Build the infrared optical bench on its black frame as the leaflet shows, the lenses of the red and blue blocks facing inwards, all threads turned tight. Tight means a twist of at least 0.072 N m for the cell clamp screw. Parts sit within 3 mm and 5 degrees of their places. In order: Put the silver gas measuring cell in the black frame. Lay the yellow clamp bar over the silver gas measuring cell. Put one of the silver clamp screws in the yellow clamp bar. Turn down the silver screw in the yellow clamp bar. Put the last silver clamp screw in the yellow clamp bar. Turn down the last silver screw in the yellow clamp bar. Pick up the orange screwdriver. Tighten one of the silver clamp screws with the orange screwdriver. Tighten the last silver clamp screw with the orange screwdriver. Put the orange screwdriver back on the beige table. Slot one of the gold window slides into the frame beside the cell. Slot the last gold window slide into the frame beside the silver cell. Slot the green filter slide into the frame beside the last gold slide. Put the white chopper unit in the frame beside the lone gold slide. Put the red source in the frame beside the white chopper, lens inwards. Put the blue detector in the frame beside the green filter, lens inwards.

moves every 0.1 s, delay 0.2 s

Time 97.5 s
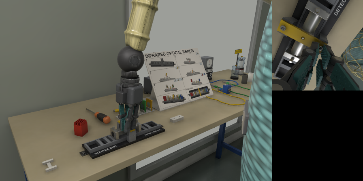C518 R495588419496600495576500435008e534416430

hold
R501500500499498500500
R502500499499487500500
R503500498500474500500
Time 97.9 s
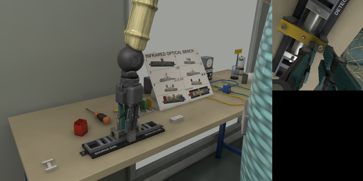C518 R495587418496600495576500435016e534416430

R505500498500460500500e526514528
R507500498500449500500
R507500499500445500500
R507500501500445500500
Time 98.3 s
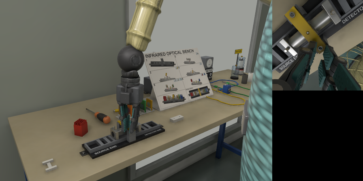C518 R496587418498600493597500477016e543420439

R506500502500446500500
R506500502500446499500
R505500503500447499500
R504500505500447500500
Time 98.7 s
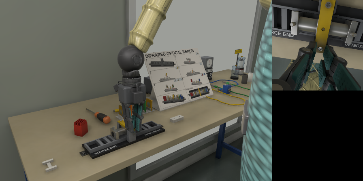C518 R499587419504600494582500557016e555429453

R503500506500446500500
R502500506500445500500
R500500507500445499500
R499500507500444499500
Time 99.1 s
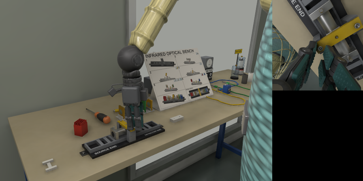C518 R501587421507600499515500599016e561435458

R496500506500444500500
R495500505500444500500
R495500504500445500500
R494500503500446500500
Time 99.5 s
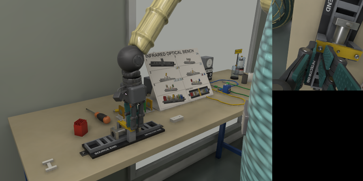C518 R500587424505600505436500577016e563437460

R493500502500447500500
R493500501500447499500
R493500499500448500500
R493500498500449500500
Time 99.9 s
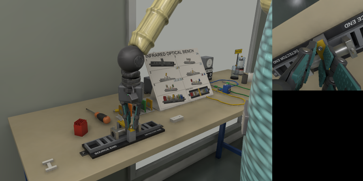C518 R497587425500600507400500505016e564438461

R495500497501450500500
R495500496500450500500
R495500495500451500500
R497500494500453500500
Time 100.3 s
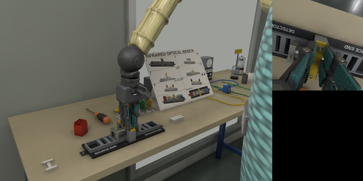C518 R495587424495600505425500434016e563438461

R498500494500453500500
R499500494500458500500
R499500495500465500500
R499500497500478500500
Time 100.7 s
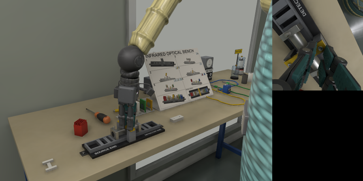C518 R493587422493600501487500401016e563437460

R500500498500492500500
hold
hold
R500500500500500500490
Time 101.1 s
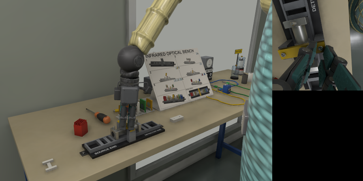C518 R493587421493600499514500401016e564438461

hold
hold
hold
hold
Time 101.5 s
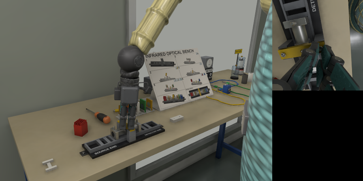C518 R493587421493600499514500401008e564438461

R500500501500509500500
R500500502500521500500
R500500504500533500500
R501500505500542500500
R502500505501547500500e499500500
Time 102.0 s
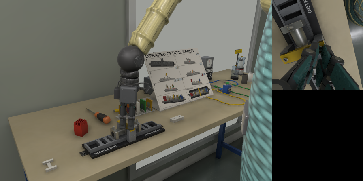C518 R493587422493600500492500400008e563437461

R503500505501549500500e500501501
R505500505500549500500
R505500504500550501500
R506500503500550500500
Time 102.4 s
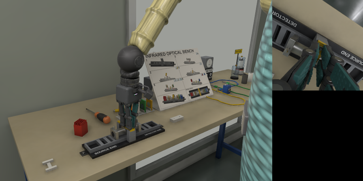C518 R494588424495600505429500430008e563437460

R507500502500551500500
R507500500500552500500
R507500499501552500500
R507500497501552500500
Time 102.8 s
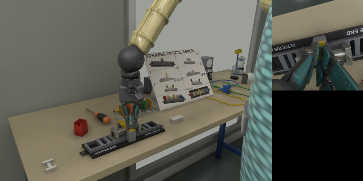C518 R497588425500600507400500499008e564437461

R506500496500552500500
R506500495500553500500
R505500494500553500500
R503500493500552500500
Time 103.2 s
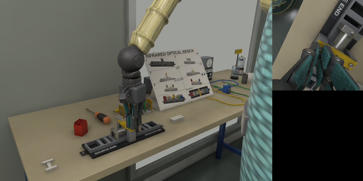C518 R500588424504600505429500571008e563437460

R502500493500552500500
R501500493499552500500
R499500493499552500500
R498500493500552500500
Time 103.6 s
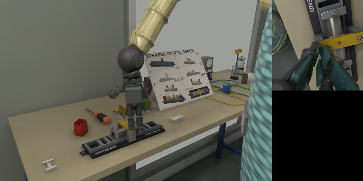C518 R501588422507600500501500600008e562436459

R497500493500552500500
R495500494500553500500e487488488
R495500495500553500500e484486485
R494500496500552500500e482485483
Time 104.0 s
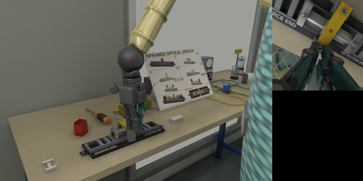C518 R500588419504600495572500569008e559433457

R493500498500552500500e479483480
R493500499500552500500e475481475
R493500500500552500500e470479469
R494500501500549500500e468480466
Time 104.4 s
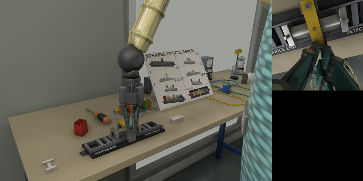C518 R497588418499600493600500496008e552427449

R495500502500540500500e470483469
R497500501500527500500e474487473
R499500500500513500500
R499500499
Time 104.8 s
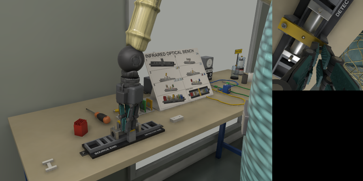C518 R495588419495600495577500436008e539418436

hold
hold
R499500499500499500512
R500500499
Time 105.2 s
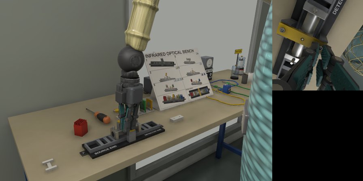C518 R494588419495600495572500430008e535417432

hold
hold
R500495500500498500532e508498503
R499481501500495500500e528492509
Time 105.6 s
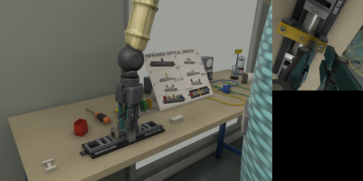C518 R494587419495600495572501431020e535416432

R498473504501487501500
R495481510503473502500
R492494514505463502500
R489501515505459502500
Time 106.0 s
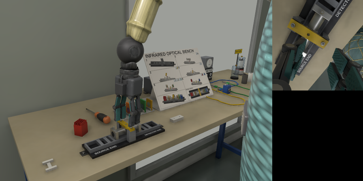C518 R494580420494600496582502443052e545414435

R490502514505459501500
R491501514506459501500
R492501513506458501500
R491501513506459501500
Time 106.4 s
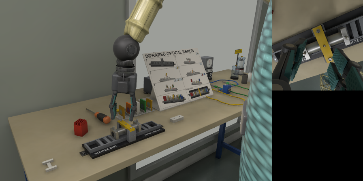C518 R489580427493600500600507502052e554420445

R490501514506459501500
R491501514507458500500
R492501514507459499500
R491501514507459499500e502507506
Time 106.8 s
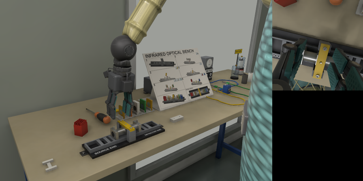C518 R485580433491599504579505561052e559426452

R490501513507459499500
R491501513508459498500
R491501514508458498500
R491501514508458497500
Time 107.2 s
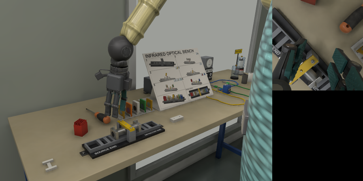C518 R481581439489599508528495596052e561430455

R491501514508460497500
R491500514508459496500
R491500514509459496500
R491501514509460496500
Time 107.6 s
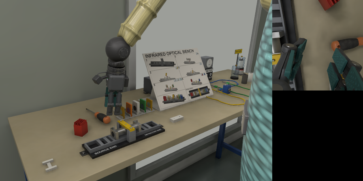C518 R477581445486598512466484593052e560433457

R491501513509459495500
R491501513509459494500
R491500514509459494500
R491500514510460494500
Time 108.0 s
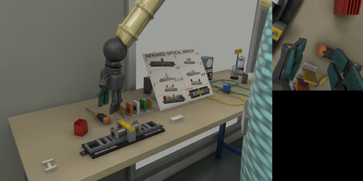C518 R473582452484597516418478552052e559434457

R491501514510460494500
R491501513510460493500
R491502513510460492500
R491503514511460492500
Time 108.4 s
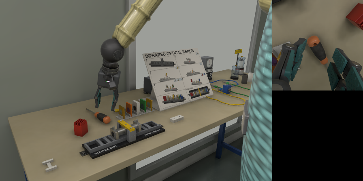C518 R469582458482596520402484492052e557435457

R492508512509465493500
R495517507506478496500
R498520503503490498500
R499512501501497499500
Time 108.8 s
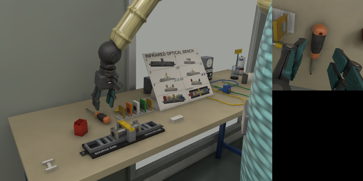C518 R465585463481595523420498441052e552436456

hold
hold
hold
hold
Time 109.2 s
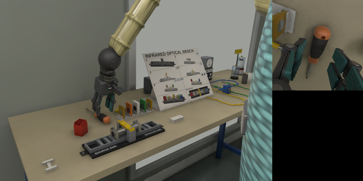C518 R465590464481595524423500436052e548439456

R501510500500499500500
R501520500
R501522500500499500500
R501518500
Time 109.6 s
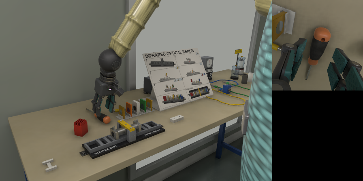C518 R466593464480595523423500436052e548440457

R501512499501499500500
R500506499
R500502499
hold
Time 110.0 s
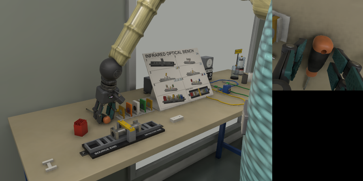C518 R466600464480595524424500435052e544445458

hold
R500500499500500500460
R500500499500500500460
R500499499500500500460
R500499500500500500464
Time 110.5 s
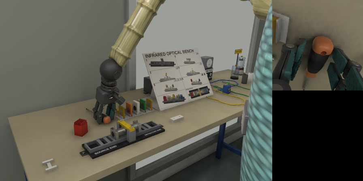C518 R466600464480595524424500435051e544446458

hold
hold
hold
hold
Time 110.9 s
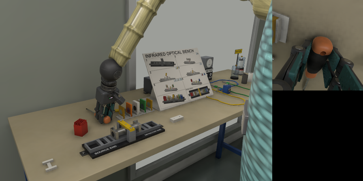C518 R466600464480595524424500435032e544446458

hold
R499483499499501502500
R495467498498505505500
R485462496493517513500
R473466494488528521500
R467473494483533526500e547526527
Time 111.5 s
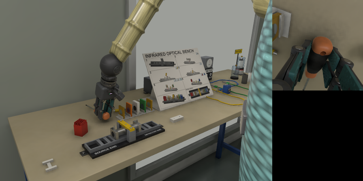C518 R465594464478595523422497437032e548442458

R465477495480534527500e550543533
R467479495477533527500
R467478494474532527500
R469479494474528525500
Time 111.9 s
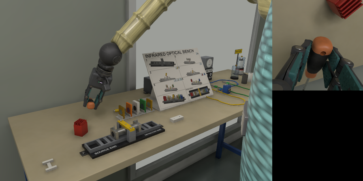C518 R451581461456588517411458484032e565450468

R471481495474525522500
R473483496475522520500
R475484496476518518500
R478485495476516517500
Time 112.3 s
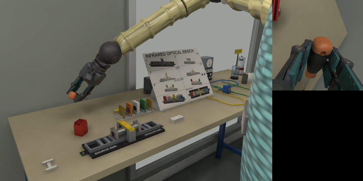C518 R438572458433573509436436542032e579472477

R479485495477515516500
R478485496475514516500
R476485496474513516500e500535502
R477487495473512515500
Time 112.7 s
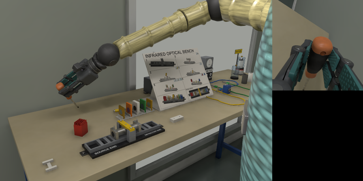C518 R428565457419558504466446577032e584489480

R478491494474510514500
R481494496477508513500e494531499
R483498496478507512500e493528498
R488507496484505508500e496527498
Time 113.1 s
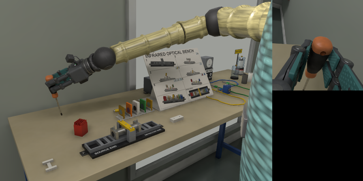C518 R417560455409541500490478597032e583504481

R495520497
R499519498
R499514498500500500507
R499508499
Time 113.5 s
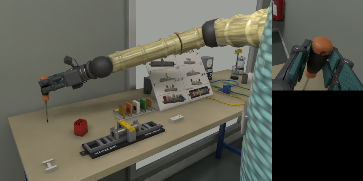C518 R412563454405531499498499600032e581514480

R499508499
R499508499499500499500
hold
hold
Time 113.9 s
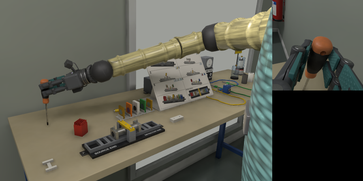C518 R412565453404529499498499600033e581518480

hold
R500507500
hold
hold
